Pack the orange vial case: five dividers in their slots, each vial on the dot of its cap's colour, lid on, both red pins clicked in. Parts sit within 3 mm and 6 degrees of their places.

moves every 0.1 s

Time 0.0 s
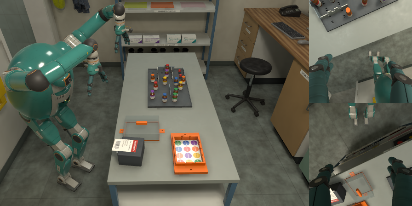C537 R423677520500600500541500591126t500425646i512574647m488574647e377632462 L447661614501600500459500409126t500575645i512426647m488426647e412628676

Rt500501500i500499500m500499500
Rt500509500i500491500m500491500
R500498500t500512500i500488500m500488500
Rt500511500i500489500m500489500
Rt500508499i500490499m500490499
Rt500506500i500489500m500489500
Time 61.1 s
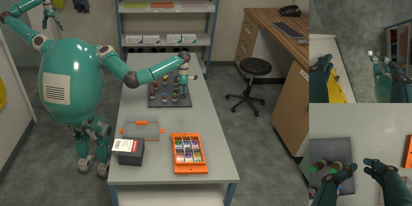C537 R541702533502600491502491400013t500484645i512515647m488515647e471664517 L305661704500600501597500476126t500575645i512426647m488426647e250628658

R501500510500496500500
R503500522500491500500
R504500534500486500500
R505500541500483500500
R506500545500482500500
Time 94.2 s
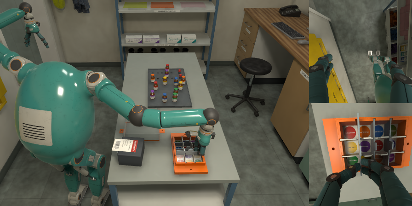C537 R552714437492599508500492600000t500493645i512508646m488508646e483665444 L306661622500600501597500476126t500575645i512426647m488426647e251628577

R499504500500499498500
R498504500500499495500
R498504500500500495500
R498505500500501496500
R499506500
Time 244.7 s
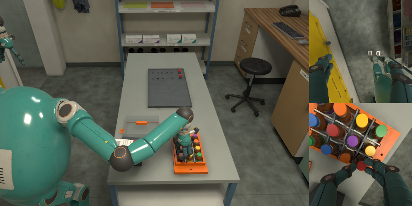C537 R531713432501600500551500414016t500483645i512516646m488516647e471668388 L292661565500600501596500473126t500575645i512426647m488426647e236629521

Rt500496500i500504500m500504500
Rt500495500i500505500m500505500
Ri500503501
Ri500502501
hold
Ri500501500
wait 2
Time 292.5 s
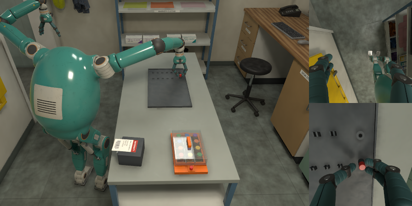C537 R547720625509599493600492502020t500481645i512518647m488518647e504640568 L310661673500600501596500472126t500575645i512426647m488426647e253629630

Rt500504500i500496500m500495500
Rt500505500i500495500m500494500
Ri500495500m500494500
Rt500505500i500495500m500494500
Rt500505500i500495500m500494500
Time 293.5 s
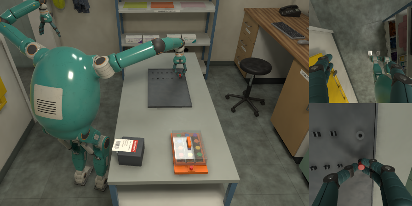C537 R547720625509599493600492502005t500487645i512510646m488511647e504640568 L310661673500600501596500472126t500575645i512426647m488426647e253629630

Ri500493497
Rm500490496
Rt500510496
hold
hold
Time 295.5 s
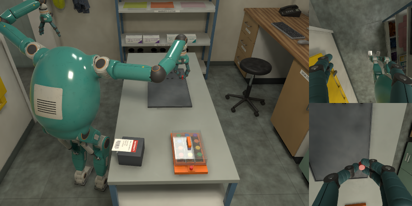C537 R545696576510599494599491507004t500489645i512509646m488510647e504658520 L310661673500600501596500472126t500575645i512426647m488426647e253629630

R497500448t500509496i500494498m500490496e480497460
R497500448500498500500e480504464
R498500448i500493497e478509465
R498500447500498501500t500510496
R497500448
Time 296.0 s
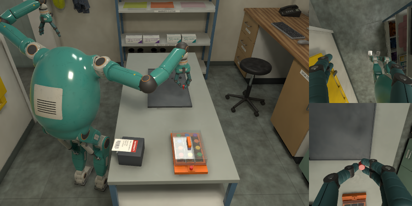C537 R544695551510599495599491510004t500488645i512510646m488511647e492660500 L310661673500600501596500472126t500575645i512426647m488426647e253629630

R497500448499498500500
R498500448
R498500448500498500500
R497501447500498500500
R497501447
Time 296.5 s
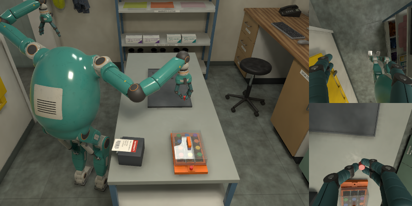C537 R542696519510599495599491514004t500488645i512509646m488511647e479664487 L310661673500600501596500472126t500575645i512426647m488426647e253629630

R498500448499498500500
R498500448499498500500
R497500448500498500500
R497500448500498500500
R498501448
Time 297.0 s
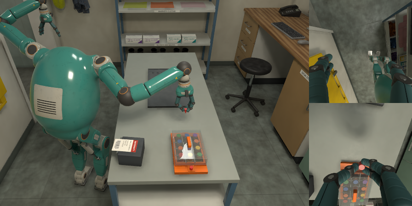C537 R541696491510599495598491518004t500488645i512509646m488511647e468664479 L310661673500600501596500472126t500575645i512426647m488426647e253629630

R498506450499499500500
R498511455499498500500
R499518472
R500521489500500499500
R500515498
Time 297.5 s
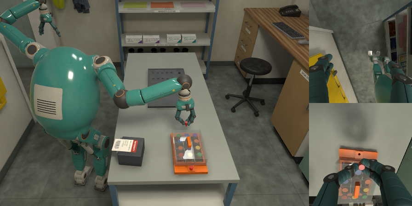C537 R540703475510599495598491519004t500488645i512509646m488511647e463667477 L310661673500600501596500472126t500575645i512426647m488426647e253629630

hold
hold
hold
R500507501500500501500
R500514501500500502500
R500520501
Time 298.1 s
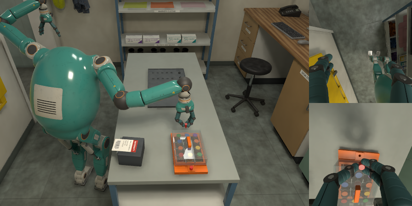C537 R540707476509599495598492519004t500488645i512509646m488511647e463669477 L310661673500600501596500472126t500575645i512426647m488426647e253629630

R500522500499500501500
R500520500
R500515501
R500508500
R500503500
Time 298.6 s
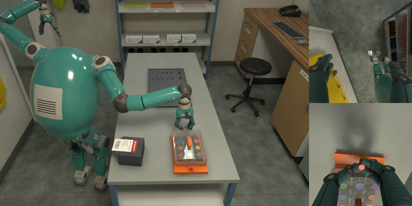C537 R540715476508600494598493519004t500488645i512509646m488511647e462673477 L310661673500600501596500472126t500575645i512426647m488426647e253629630

hold
hold
hold
R501502500501501500500
R501504500
R500505501
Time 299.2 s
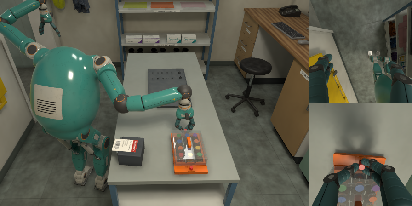C537 R540717476508600495598493518004t500488645i512509646m488511647e462674477 L310661673500600501596500472126t500575645i512426647m488426647e253629630

R500504500
R500503500
R500503500
R500504500
R500504500t500511495i500493497m500488495
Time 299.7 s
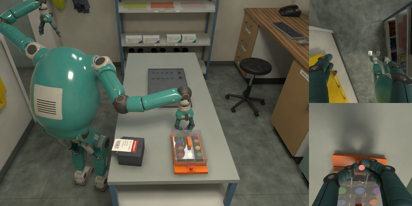C537 R540718476508600495598493518004t500488645i512509646m488510647e462675477 L310661673500600501596500472126t500575645i512426647m488426647e253629630

R500505500t500513495i500492497m500487495
R500505500t500514494i500491496m500486494
R500506500
R500505500
R500506500
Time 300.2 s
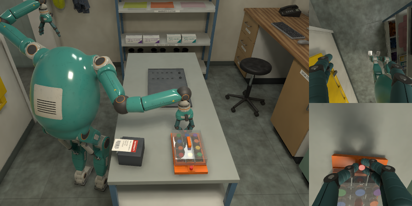C537 R540719476508600495598493518004t500489645i512509646m488510647e462675477 L310661673500600501596500472126t500575645i512426647m488426647e253629630

R500507500
R500508500
R501501500500500500500
hold
hold
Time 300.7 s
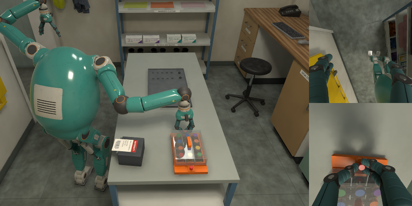C537 R540719476508600495598493518004t500489645i512509646m488510647e462675477 L310661673500600501596500472126t500575645i512426647m488426647e253629630

R500501500
hold
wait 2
R500502500501500501500
R500504500
R500507500
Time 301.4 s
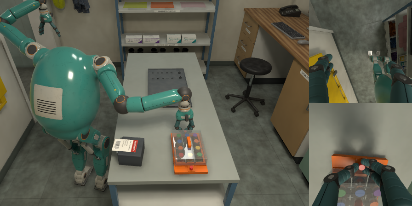C537 R540719476508600495598493518003t500489645i512509646m488510647e462675477 L310661673500600501596500472126t500575645i512426647m488426647e253629630

R500509500
R500510500
R501512500
R501514500
R501513500
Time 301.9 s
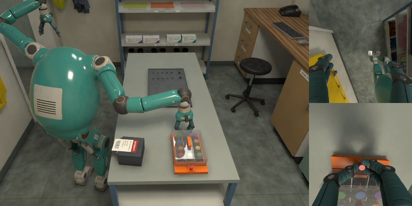C537 R540720476508600495598493518003t500489644i512509646m488510647e462676477 L310661673500600501596500472126t500575645i512426647m488426647e253629630

R501515500
R502502499500500500500
R502502500
hold
Rt500514494m500487495
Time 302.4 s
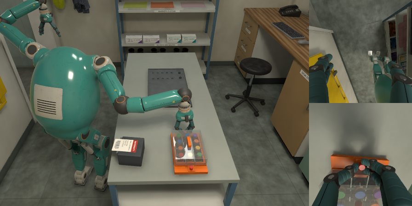C537 R540720476508600495598493518003t500489645i512509646m488510647e462676477 L310661673500600501596500472126t500575645i512426647m488426647e253629630

hold
hold
R501501500
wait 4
R500500500
hold
hold
hold
R501501500t500509496i500494498m500492497
R500502500t500501500i500499500m500499500
Rt500499500i500501500m500501500
